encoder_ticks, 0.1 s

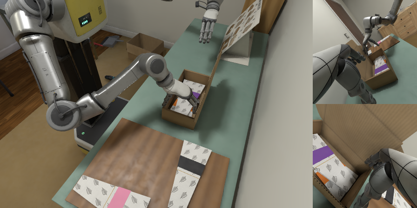R joints 37 37 -44 116 28 -83 47, 632 -134 918, 0 0 -100, 97 26 0, 104, tips 9 -12 132, 25 114 134, 6 115 135, -11 115 130. L joints 29 59 -15 104 114 -67 -51, 595 262 1003, 8 -42 -91, -16 89 -42, 104, tips 9 11 133, 25 -111 135, 6 -113 134, -11 -114 131. Torso joints 752. Base. Camera 771 -633 1525, -29 58 -76, 90 44 0
2468,2468,1552,3370,2361,1100,2585,104,9,-12,132,25,114,134,6,115,135,-11,115,130,2380,2719,1875,3230,3348,1281,1467,104,9,11,133,25,-111,135,6,-113,134,-11,-114,131,752,0,0,2048

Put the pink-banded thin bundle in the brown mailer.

2442,2567,1591,3380,2475,1197,2470,104,8,-12,132,25,114,134,6,115,135,-11,115,130,2379,2719,1875,3229,3347,1281,1466,104,9,11,132,25,-113,134,6,-113,134,-11,-114,131,753,0,0,2048
